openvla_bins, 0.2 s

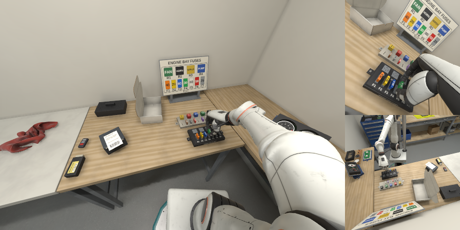R 228 98 692, 0 72 70, -22 -68 70, 7, tips 22 51 175, 21 95 177, 10 64 89, -14 61 80, -31 60 72. Base. Camera 641, 0 -72 -69

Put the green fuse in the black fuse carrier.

128 129 129 128 128 128 0 128 128 128 128 128 128 128 128 128 128 128 128 128 128 128 128 128 128
